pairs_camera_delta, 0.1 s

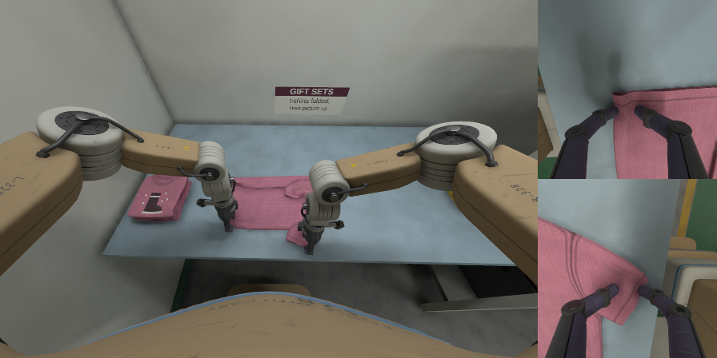R 124 208 603, 0 61 79, -1 79 -61, 26, tips 0 -20 146, 0 22 146. L -133 152 647, 0 61 79, 1 -79 61, 22, tips 0 18 146, 0 -20 146. Base. Head 0 52. Camera 621, 0 -61 -79

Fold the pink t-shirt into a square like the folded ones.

R: position x=+1 y=-3 z=+4 rotation rx=+0.4 ry=+0.0 rz=+0.0 grip=-7 thumb thumb_x=+0 thumb_y=+3 thumb_z=+0 index index_x=+0 index_y=-4 index_z=+0 | L: position x=+0 y=-2 z=+2 rotation rx=-0.1 ry=+0.0 rz=+0.0 grip=-7 thumb thumb_x=+0 thumb_y=-3 thumb_z=+0 index index_x=+0 index_y=+4 index_z=+0
